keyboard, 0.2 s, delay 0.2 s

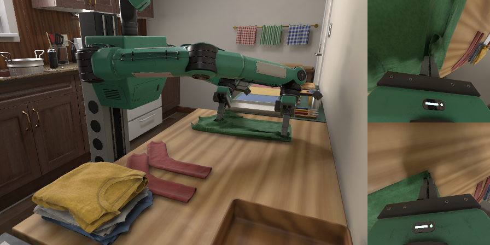R 357 323 847, -21 87 -44, -38 -49 -79, 3. L 147 318 1010, -27 77 -57, -33 -63 -70, 3. Base. Camera 352, 0 32 95, 100 1 0

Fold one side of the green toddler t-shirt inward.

R> x1 L> x2
